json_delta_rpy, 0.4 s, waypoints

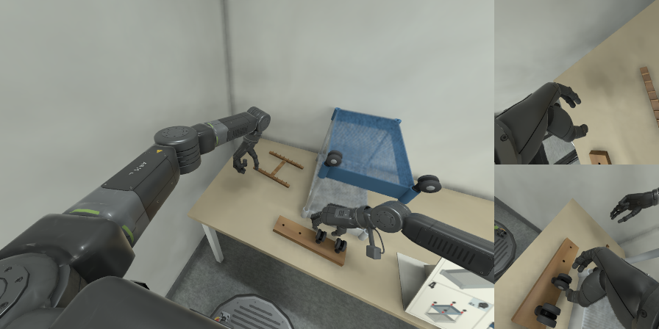R 427 -142 107, 9 -1 -100, 17 98 0, 44, tips 15 17 124, 24 76 125, 6 76 125, -10 40 66, -21 40 59. L 564 187 170, -19 -42 -89, 17 -90 39, 44, tips 15 -17 125, 24 -76 126, 6 -76 125, -10 -40 66, -21 -39 59. Base. Head 19 45. Camera 75 26 718, 66 23 -71, 33 -94 0

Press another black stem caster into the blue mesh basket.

{"right": {"position": {"x": 0.7, "y": -1.0, "z": -7.1}, "rotation": {"roll": -0.3, "pitch": 0.1, "yaw": -0.2}, "thumb": {"thumb_x": 0.3, "thumb_y": -0.3, "thumb_z": 0.0}, "index": {"index_x": 0.0, "index_y": -0.1, "index_z": 0.0}, "middle": {"middle_x": 0.0, "middle_y": -0.1, "middle_z": 0.0}, "ring": {"ring_x": -0.1, "ring_y": -0.4, "ring_z": -0.5}, "little": {"little_x": -0.6, "little_y": 0.1, "little_z": -0.3}}, "left": {"position": {"x": 0.1, "y": -0.1, "z": -0.2}, "thumb": {"thumb_x": 0.0, "thumb_y": -0.6, "thumb_z": 0.0}, "index": {"index_x": 0.0, "index_y": 0.0, "index_z": 0.1}, "middle": {"middle_x": -0.1, "middle_y": 0.4, "middle_z": -0.1}, "ring": {"ring_x": -0.1, "ring_y": 0.1, "ring_z": -0.2}, "little": {"little_x": 0.0, "little_y": -0.2, "little_z": -0.3}}, "base": {"forward": 0.0, "left": -0.2, "turn_left": 0.0}}
